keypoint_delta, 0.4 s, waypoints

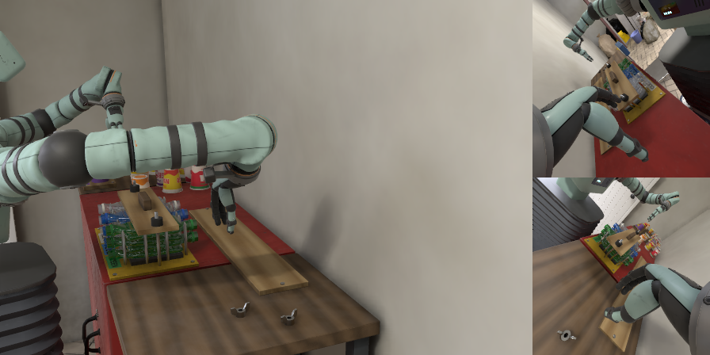R -82 338 985, -1 100 2, -44 -2 90, 36, tips 13 15 105, 18 63 106, 3 63 105. L -434 299 1568, 0 100 0, -45 0 89, 81, tips 13 10 103, 18 -89 104, 3 -89 106. Base. Camera 506, 0 25 97, 100 2 0

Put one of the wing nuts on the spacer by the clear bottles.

R526577459499499500504500492t500501499i500500499 L500500500503500497497501504t500500500i500500500m500501500 B500500500
